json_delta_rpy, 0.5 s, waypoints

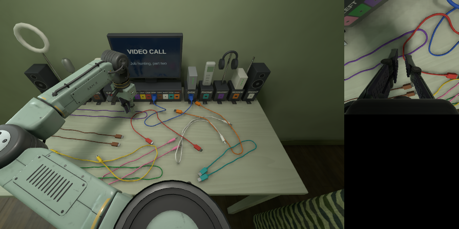R 704 200 58, 0 0 -100, -48 -88 0, 14. Base. Head 0 50. Camera 233 0 574, 65 0 -76, 0 -100 0

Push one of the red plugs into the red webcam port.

{"arm": {"position": {"x": -30.7, "y": -21.8, "z": 78.3}, "rotation": {"roll": -0.7, "pitch": -0.6, "yaw": -35.3}, "grip": 0.33}, "base": {"forward": 0.1, "left": 0.0, "turn_left": 0.0}}
